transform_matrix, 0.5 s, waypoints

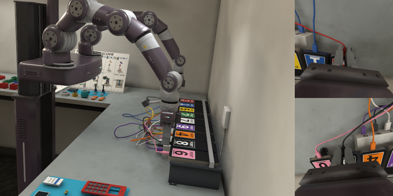R 522 -299 99, 1 0 -100, 2 100 0, 12. L 526 303 99, 1 -1 -100, 1 100 -1, 12. Base. Camera 560 -1283 523, -12 96 -26, 99 14 8
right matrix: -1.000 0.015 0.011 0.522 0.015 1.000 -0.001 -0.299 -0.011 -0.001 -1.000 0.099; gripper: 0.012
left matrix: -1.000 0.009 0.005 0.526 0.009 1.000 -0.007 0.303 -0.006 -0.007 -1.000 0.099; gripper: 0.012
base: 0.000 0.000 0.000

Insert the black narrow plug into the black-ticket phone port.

right matrix: -1.000 0.019 0.005 0.520 0.019 1.000 -0.005 -0.299 -0.005 -0.005 -1.000 0.098; gripper: 0.027
left matrix: -1.000 0.013 0.001 0.524 0.013 1.000 0.001 0.302 -0.001 0.001 -1.000 0.099; gripper: 0.027
base: 0.000 0.000 0.001
